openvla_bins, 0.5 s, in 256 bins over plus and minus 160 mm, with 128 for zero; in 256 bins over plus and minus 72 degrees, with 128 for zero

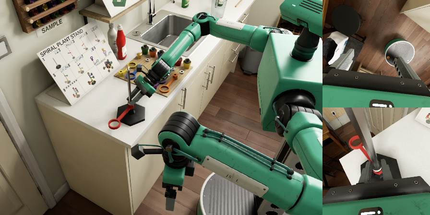R -145 -33 1316, -68 72 13, -51 -60 61, 24. L 33 205 723, -2 72 69, 18 -67 72, 110. Base. Camera 979, 3 -73 -69

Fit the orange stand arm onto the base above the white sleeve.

135 122 128 128 129 128 92 128 128 128 128 128 128 255 128 128 128
